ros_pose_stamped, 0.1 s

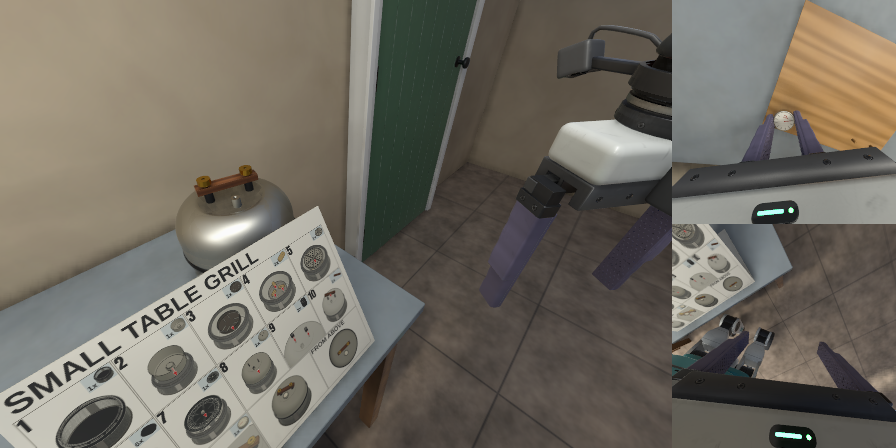R 370 -200 312, 0 0 -100, 26 -97 0, 128. L 222 773 40, 0 0 -100, -91 41 0, 36. Base. Camera 155 9 550, 77 8 -63, 10 -99 0
right_pose: {position: {x: 0.3696, y: -0.2004, z: 0.3124}, orientation: {x: 0.992, y: 0.130, z: 0.000, w: 0.001}}
right_gripper: {position: 0.1280}
left_pose: {position: {x: 0.2216, y: 0.7727, z: 0.0397}, orientation: {x: 0.543, y: -0.839, z: 0.001, w: 0.001}}
left_gripper: {position: 0.0362}
base: {forward: 0.0000, left: 0.0000, turn_left: 0.000}

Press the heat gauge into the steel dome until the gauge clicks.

left_pose: {position: {x: 0.2217, y: 0.7726, z: 0.0398}, orientation: {x: 0.543, y: -0.840, z: 0.001, w: 0.001}}
left_gripper: {position: 0.0237}
base: {forward: 0.0000, left: 0.0001, turn_left: 0.000}
